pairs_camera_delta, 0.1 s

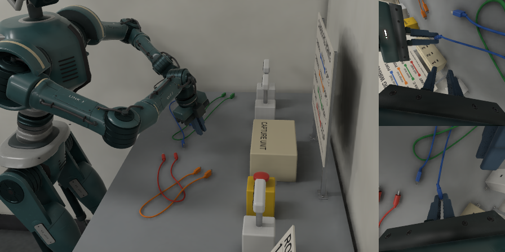R 37 11 1525, 33 72 62, 65 -64 40, 8. L 40 -75 1598, 64 68 -35, 16 33 93, 25. Base. Camera 1587, -5 -90 -43

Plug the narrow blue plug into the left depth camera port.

R: position x=+10 y=-1 z=-8 rotation rx=+6.3 ry=-11.8 rz=-11.9 grip=-8 | L: position x=-6 y=+21 z=-30
